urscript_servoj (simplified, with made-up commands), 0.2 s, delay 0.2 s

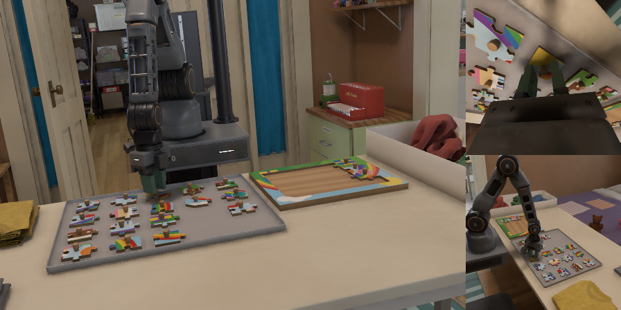R joints 20 24 140 1 15 115, 344 -100 35, 0 0 -100, -69 72 0, 27. Torso joints 485. Base. Camera 1554 -85 424, -95 16 -26, 19 98 -9
servoj([0.3547, 0.4195, 2.4482, 0.0113, 0.2597, 2.0091])
rq_move(182)
set_torso([0.485])
set_base([0.000, 0.000, 0.0000])

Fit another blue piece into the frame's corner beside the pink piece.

servoj([0.3552, 0.4635, 2.4432, 0.0127, 0.2185, 2.0067])
set_base([0.000, 0.000, 0.0001])
